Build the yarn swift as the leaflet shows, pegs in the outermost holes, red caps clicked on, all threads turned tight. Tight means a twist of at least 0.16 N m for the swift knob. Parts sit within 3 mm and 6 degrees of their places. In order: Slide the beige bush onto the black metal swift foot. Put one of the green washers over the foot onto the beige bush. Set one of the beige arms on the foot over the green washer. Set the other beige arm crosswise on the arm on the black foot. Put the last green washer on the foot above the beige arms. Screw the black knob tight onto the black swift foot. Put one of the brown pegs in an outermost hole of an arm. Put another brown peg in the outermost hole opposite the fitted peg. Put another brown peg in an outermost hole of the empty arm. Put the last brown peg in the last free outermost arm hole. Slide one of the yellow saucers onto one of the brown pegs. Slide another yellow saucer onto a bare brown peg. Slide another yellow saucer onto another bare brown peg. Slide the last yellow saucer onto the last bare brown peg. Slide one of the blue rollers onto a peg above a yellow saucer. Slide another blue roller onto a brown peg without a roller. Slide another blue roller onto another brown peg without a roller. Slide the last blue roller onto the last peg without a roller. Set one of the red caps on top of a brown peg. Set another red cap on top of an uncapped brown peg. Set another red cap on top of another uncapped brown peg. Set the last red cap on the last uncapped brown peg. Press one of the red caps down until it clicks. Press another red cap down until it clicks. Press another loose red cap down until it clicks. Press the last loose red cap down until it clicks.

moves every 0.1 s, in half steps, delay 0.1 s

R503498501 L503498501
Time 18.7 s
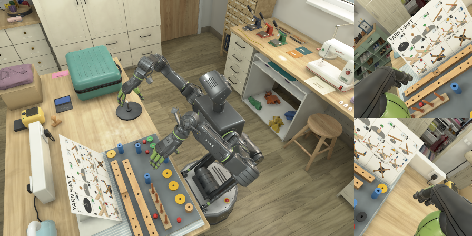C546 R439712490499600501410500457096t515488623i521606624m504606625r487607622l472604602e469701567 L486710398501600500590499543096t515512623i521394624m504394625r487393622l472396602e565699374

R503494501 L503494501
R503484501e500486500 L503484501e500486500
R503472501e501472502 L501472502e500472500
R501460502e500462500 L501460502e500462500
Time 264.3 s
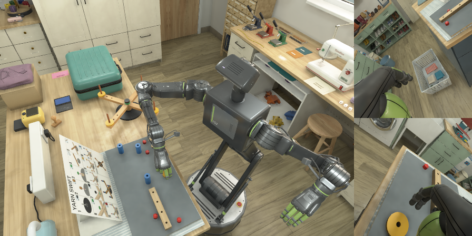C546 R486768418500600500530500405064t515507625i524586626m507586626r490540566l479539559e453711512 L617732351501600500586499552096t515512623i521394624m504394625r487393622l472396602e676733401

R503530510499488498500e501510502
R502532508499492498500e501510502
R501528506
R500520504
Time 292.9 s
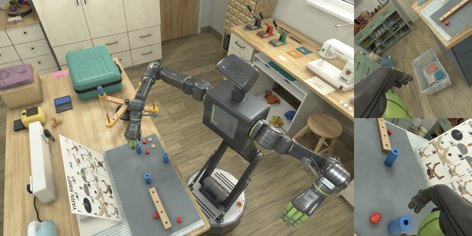C546 R444762455500600500474500403047t515516625i523577625m506577625r490540566l479539560e467707552 L617732351501600500586499552096t515512623i521394624m504394625r487393622l472396602e676733401

R500534500
R500524500
R500512500
hold
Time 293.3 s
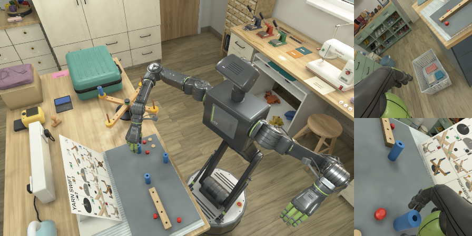C546 R444768455500600500474500403047t515516625i523577625m506577625r490540566l479539560e467708552 L617732351501600500586499552096t515512623i521394624m504394625r487393622l472396602e676733401

hold
hold
Rt500512500i500488500m500488500
R500500500
Rt500512500i500488500m500487500
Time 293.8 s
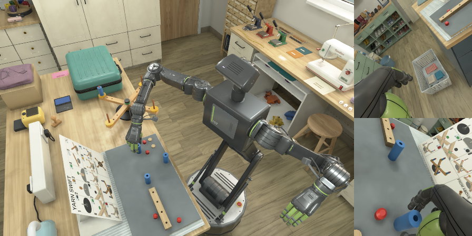C546 R444768455500600500474500403029t515524625i524568626m506568626r490540566l479539560e467708552 L617732351501600500586499552096t515512623i521394624m504394625r487393622l472396602e676733401

Rt500510500m500494500
R498500501t500501499i500499499m500499499
Rt501505498i500498499m500498498l500500499
Rt501509497i499495499m500496498r500500497l500500497
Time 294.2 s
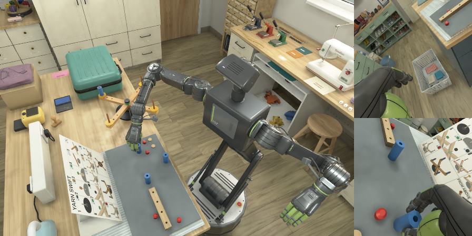C546 R444768455500600500474500403024t515526625i524566625m506565625r490540566l479539560e467708552 L617732351501600500586499552096t515512623i521394624m504394625r487393622l472396602e676733401

R500500500t501512497i499494499m500495498l501500497
Rt501511497r500500497
Rt501512497i499493498m500494498r500500497l501501498
Rl501500498
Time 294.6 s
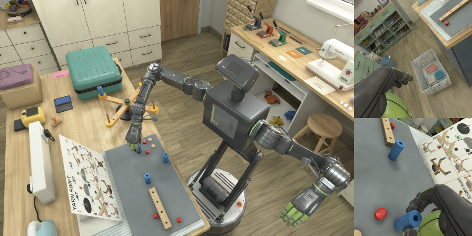C546 R444768455500600500474500403022t515528624i524565626m507564625r490540562l479539557e467708552 L617732351501600500586499552096t515512623i521394624m504394625r487393622l472396602e676733401

Rr500500497l500500498
R498492501r500500497l500500498
R498478504
R491462517500504500500r500501498l500501498
R483448534500508500500
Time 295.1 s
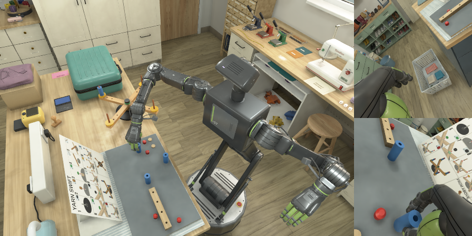C546 R444766456500600500474500403022t515528624i524565625m507564625r491540559l479540554e467707552 L617732351501600500586499552096t515512623i521394624m504394625r487393622l472396602e676733401

R474442553500512500500
R466444572500516500500r499501499l500501498
R469446584500518500500
R477448589500520500500
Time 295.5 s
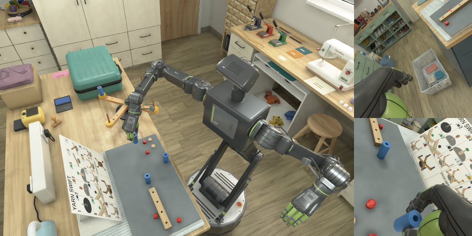C546 R439754466500600500466500406022t515528624i524565625m507564625r490541557l479541552e473707560 L617732351501600500586499552096t515512623i521394624m504394625r487393622l472396602e676733401

R488448589502520499500t502511497r500501499
R501446591502520499500
R515446587500520500500e560520541
R529448583500520500500
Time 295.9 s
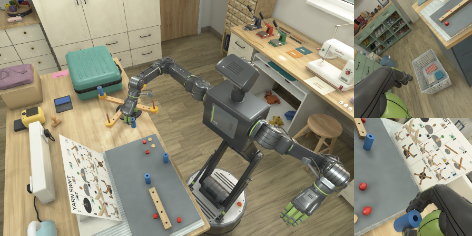C546 R436743486500600500452500412022t515527624i524565625m507564625r490542556l478542551e485708571 L617732351501600500586499552096t515512623i521394624m504394625r487393622l472396602e676733401

R540448578502518499500
R548446576502518499500
R554446570502516499500e557526524
R559448567501514497500e550526517
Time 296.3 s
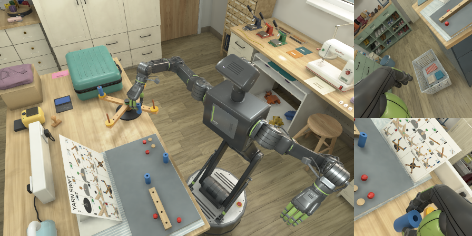C546 R446730507499600500438499421022t516527624i524565625m507564625r490542556l478542551e503715581 L617732351501600500586499552096t515512623i521394624m504394625r487393622l472396602e676733401

R559450563501514497500e546522514
R557454556502514499500e538518509
R549466545502512499500
R536486532501508497500
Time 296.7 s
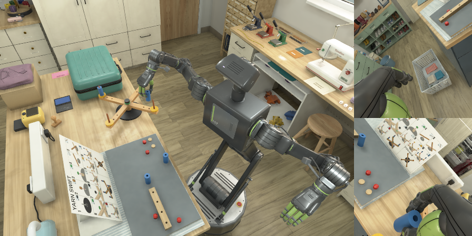C546 R457721519499600500431499428022t516527624i524565625m507564625r490542556l478542551e511719583 L617732351501600500586499552096t515512623i521394624m504394625r487393622l472396602e676733401

R520496518
R509500506502502499500
R500500500
hold
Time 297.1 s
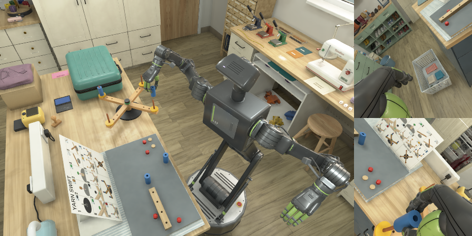C546 R463719524500600500428500430022t516527624i524565625m507564625r490542556l478542551e516721584 L617732351501600500586499552096t515512623i521394624m504394625r487393622l472396602e676733401

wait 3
R498500497
hold
R496498498
R496498498
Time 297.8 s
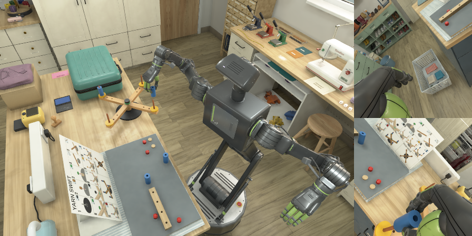C546 R463719524500600500428500431022t516527624i524565625m507564625r490542556l478542551e516720584 L617732351501600500586499552096t515512623i521394624m504394625r487393622l472396602e676733401

hold
R497502499m499496499r500501500
R492512502495500496500
R487524506493500492500
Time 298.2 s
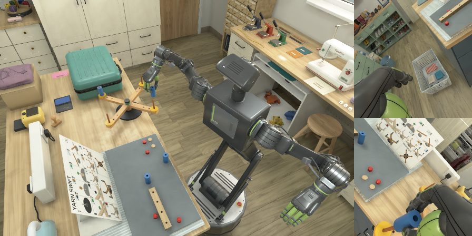C546 R463720524501600500428500431022t516528624i524565625m506564625r490543556l478542551e516721584 L617732351501600500586499552096t515512623i521394624m504394625r487393622l472396602e676733401

R487532506493500492500
R489534502494500494500
R493530500
R497520499
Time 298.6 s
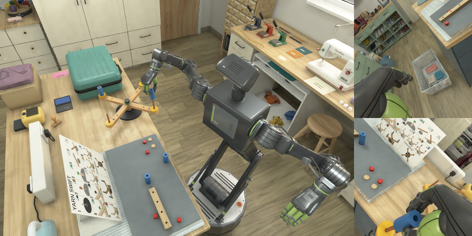C546 R461727525506600495428501430022t516528624i524565625m506564625r490543556l478542551e520723584 L617732351501600500586499552096t515512623i521394624m504394625r487393622l472396602e676733401

R499510498
hold
hold
hold
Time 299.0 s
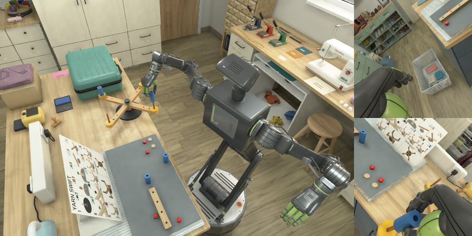C546 R460729525506600495428501431022t516528624i524565625m506564625r490543556l478542551e521723584 L617732351501600500586499552096t515512623i521394624m504394625r487393622l472396602e676733401

hold
R500500500e499506498
Re499506498
hold
R499502498
R496504498
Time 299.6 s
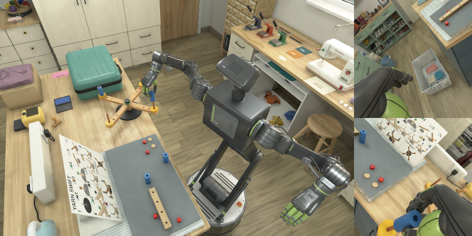C546 R461729525506600495428501431022t516528624i524565625m506564625r490543556l478542551e521724584 L617732351501600500586499552096t515512623i521394624m504394625r487393622l472396602e676733401

R496504498
Rt500511498i499493498
R497504499
R499506498
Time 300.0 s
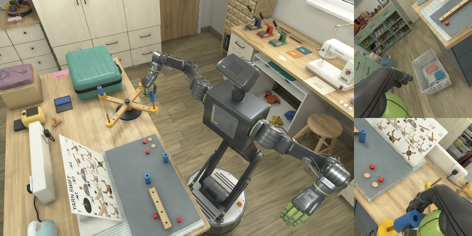C546 R460730525506600495428501431022t515528624i524565625m506564625r490543556l478542551e521724584 L617732351501600500586499552096t515512623i521394624m504394625r487393622l472396602e676733401

R499508498
hold
hold
hold
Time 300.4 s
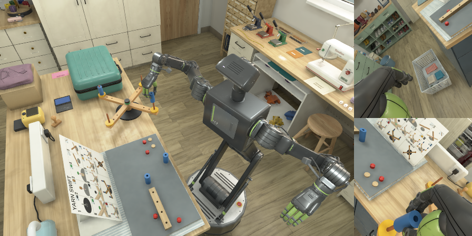C546 R460731525506600495428501431022t514527625i524565625m506564625r490543556l478542551e522724584 L617732351501600500586499552096t515512623i521394624m504394625r487393622l472396602e676733401

R499494498
R499488498
R499486498
R499488498
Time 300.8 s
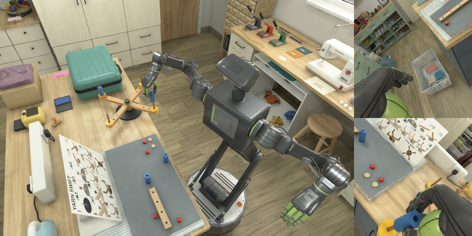C546 R461730525506600495428501430022t514527625i524565625m506564625r490543556l478542551e521724584 L617732351501600500586499552096t515512623i521394624m504394625r487393622l472396602e676733401

hold
Rt502512497i499493498
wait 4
R497500499
R497502499
R497504499
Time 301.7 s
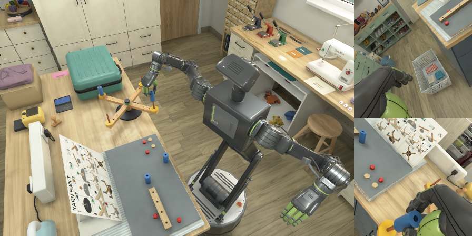C546 R461729525506600495428501430022t515528624i524565625m506564625r490543556l478542551e521724584 L617732351501600500586499552096t515512623i521394624m504394625r487393622l472396602e676733401

hold
R496502498
R496504498
R496504498
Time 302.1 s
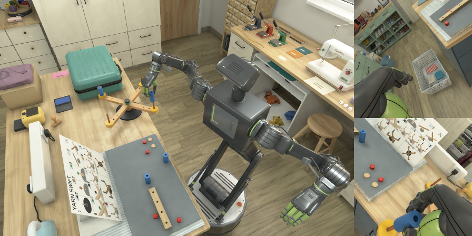C546 R460730525506600495428501431022t515528624i524565625m506564625r490543556l478542551e521724584 L617732351501600500586499552096t515512623i521394624m504394625r487393622l472396602e676733401

R499506498
R499508498
hold
R499500498
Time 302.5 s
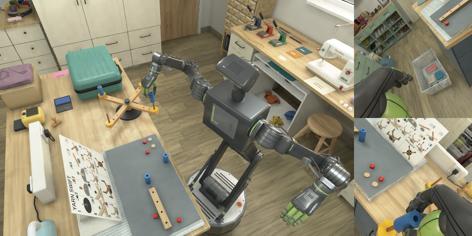C546 R460731525506600495428501431022t515528624i524565625m506564625r490543556l478542551e522724584 L617732351501600500586499552096t515512623i521394624m504394625r487393622l472396602e676733401

hold
hold
R499494498t503511497i498492498
R500488500
R498486501
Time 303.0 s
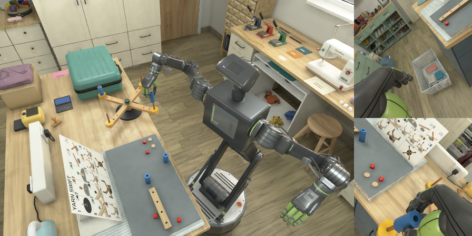C546 R460731525506600495428501431022t515528624i523565625m506564625r490543556l478542551e522724584 L617732351501600500586499552096t515512623i521394624m504394625r487393622l472396602e676733401

R497488499e489502497
hold
hold
hold
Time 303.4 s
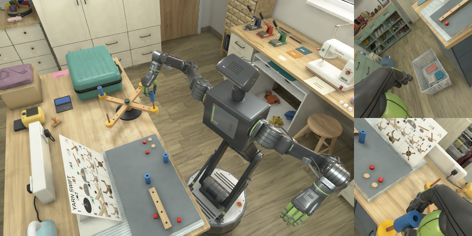C546 R460729525506600495428501431022t516527624i523565626m506564625r490543556l478542551e521724584 L617732351501600500586499552096t515512623i521394624m504394625r487393622l472396602e676733401

R499498498
hold
hold
Rt500511498m501496499
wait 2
R501500497
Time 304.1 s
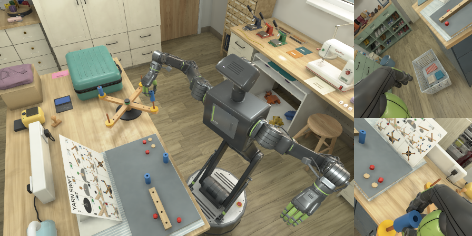C546 R460729525506600495428501431022t515527625i523565625m507564626r490543556l478542551e521724584 L617732351501600500586499552096t515512623i521394624m504394625r487393622l472396602e676733401

R502502499
R502504499
R499504498t502512497
R496502498
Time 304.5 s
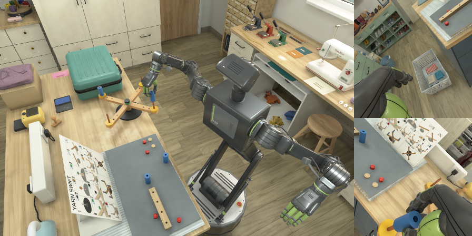C546 R461729525506600495428501431022t515527625i523565625m507564626r490543556l478542551e521724584 L617732351501600500586499552096t515512623i521394624m504394625r487393622l472396602e676733401

R496502498
R496504498
R497504499
R499506498
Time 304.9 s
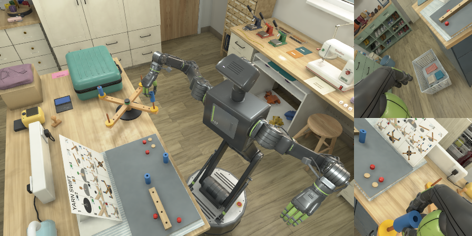C546 R460730525506600495428501431022t515527625i523565625m507564626r490543556l478542551e522724584 L617732351501600500586499552096t515512623i521394624m504394625r487393622l472396602e676733401

R499508498
hold
R499500498
hold
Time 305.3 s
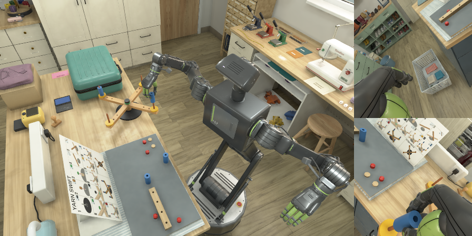C546 R461732525506600495428501431022t515527625i523565625m507564626r490543556l478542551e522725584 L617732351501600500586499552096t515512623i521394624m504394625r487393622l472396602e676733401

hold
R499518498
R501538497
R503550498
R503554498e527520495
